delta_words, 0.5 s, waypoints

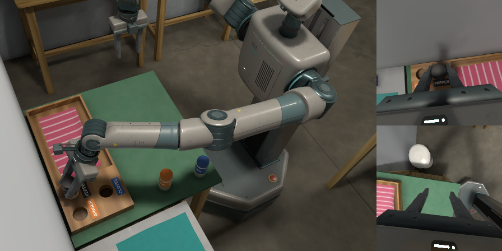R -96 1044 1057, 0 100 -1, 87 1 49, 70. L -237 1119 514, -37 91 -20, -48 0 87, 43. Camera 1212, 11 81 57, 99 -13 0

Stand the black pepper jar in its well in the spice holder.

R right 0 L right 1 down 23 close 10
